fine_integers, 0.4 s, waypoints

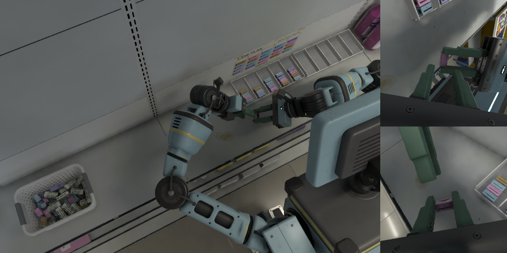R 441 73 1075, 37 65 -66, 86 -51 -2, 28. L 456 114 1104, -35 -66 -66, -40 -54 74, 31. Base. Camera 177 484 2136, 30 -16 -94, -44 -90 1
44087,7326,107521,-22042,-12519,-9787,2769,45583,11386,110374,22056,-6720,-1973,3071,0,0,0

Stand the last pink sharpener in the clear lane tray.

49208,4225,106747,-25960,-8809,-6572,2284,44707,11211,111364,20657,-15143,1715,3071,1,19,0
